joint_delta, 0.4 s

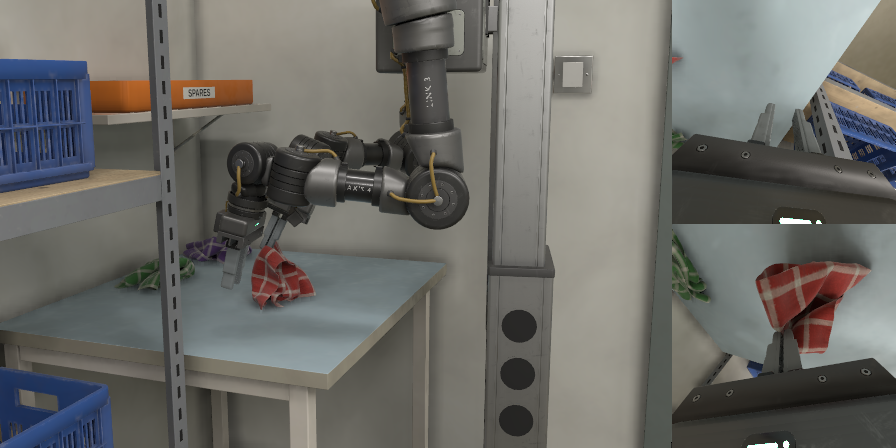R joints 5 15 -42 108 -29 -72 -17, 400 -53 897, 39 25 -89, -92 0 -40, 2. L joints -12 -4 6 117 -24 -91 17, 374 243 899, 24 -1 -97, 0 100 -1, 26. Torso joints 945. Base. Camera -79 1489 1236, 21 -96 -18, -98 -21 -1

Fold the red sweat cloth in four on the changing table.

R542474519371487573482501
